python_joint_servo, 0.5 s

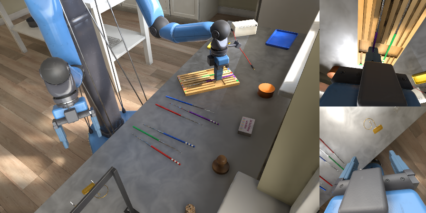R joints 36 -3 134 0 -112 -3, 365 -423 129, 26 -19 -95, -55 -83 1, 94. L joints -5 20 88 -2 -106 -128, 555 179 33, 3 4 -100, -73 68 0, 4. Torso joints 662. Camera 877 -632 683, -47 55 -69, 82 57 -10
right.servo_j([0.629, -0.061, 2.340, 0.001, -1.951, -0.047])
right.gripper.move(0.094)
left.servo_j([-0.096, 0.342, 1.533, -0.039, -1.852, -2.238])
left.gripper.move(0.004)
torso.move(0.662)

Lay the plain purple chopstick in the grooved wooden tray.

left.servo_j([-0.080, 0.353, 1.486, 0.003, -1.844, -2.245])
left.gripper.move(0.014)
